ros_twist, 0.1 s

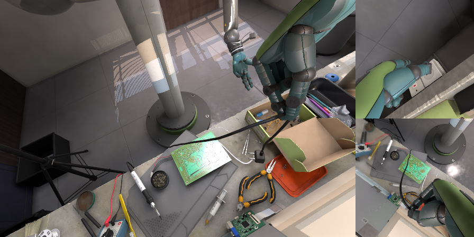R 642 -172 940, 58 -45 -68, -74 5 -67, 0, tips 16 42 124, 17 51 126, 7 45 63, -10 43 56, -22 42 51. L 421 235 554, 90 -43 6, -6 2 100, 45, tips 68 -71 93, 24 -129 112, 4 -133 118, -9 -31 78, -18 -33 72. Camera 651 -344 1150, -48 25 -84, 68 71 -18

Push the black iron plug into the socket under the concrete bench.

right_twist: {linear: {x: 0.000, y: 0.000, z: 0.000}, angular: {x: 0.00, y: 0.00, z: 0.00}}
right_gripper: {position: 0.000}
right_thumb: {thumb_x: 0.000, thumb_y: 0.000, thumb_z: 0.000}
right_index: {index_x: 0.000, index_y: 0.000, index_z: 0.000}
right_middle: {middle_x: 0.000, middle_y: 0.000, middle_z: 0.000}
right_ring: {ring_x: 0.000, ring_y: 0.000, ring_z: 0.000}
right_little: {little_x: 0.000, little_y: 0.000, little_z: 0.000}
left_twist: {linear: {x: 0.000, y: 0.000, z: 0.000}, angular: {x: 0.00, y: 0.00, z: 0.00}}
left_gripper: {position: 0.045}
left_thumb: {thumb_x: 0.000, thumb_y: 0.000, thumb_z: 0.000}
left_index: {index_x: 0.000, index_y: 0.000, index_z: 0.000}
left_middle: {middle_x: 0.000, middle_y: 0.000, middle_z: 0.000}
left_ring: {ring_x: 0.000, ring_y: 0.000, ring_z: 0.000}
left_little: {little_x: 0.000, little_y: 0.000, little_z: 0.000}
